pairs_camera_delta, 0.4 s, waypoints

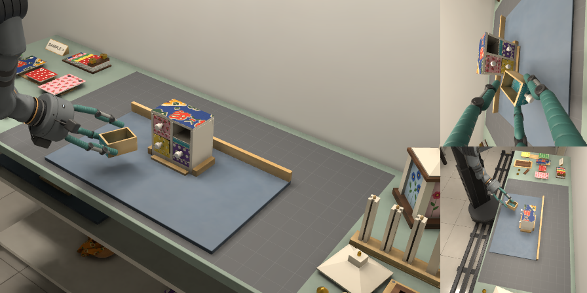R -273 -22 1391, 67 26 69, 19 84 -50, 65. Base. Camera 864, 5 -84 -54

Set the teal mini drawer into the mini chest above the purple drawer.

position x=+120 y=+2 z=-50 rotation rx=+0.9 ry=-15.3 rz=-10.4 grip=-9 | base forward=+0 left=+0 turn_left=+0.0
